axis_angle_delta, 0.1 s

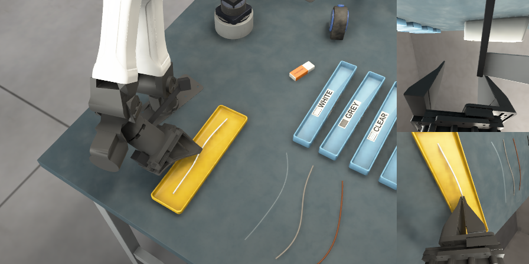R 218 -342 26, 53 34 -77, 82 2 57, 3. L 270 327 120, 95 -19 -24, 24 96 16, 75. Camera 628 -641 810, -46 34 -82, 69 72 -8

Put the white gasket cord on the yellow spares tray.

right position: 0.0 0.1 -0.3; rotation: 0.88 0.47 0.02 0.1; gripper: 0.2
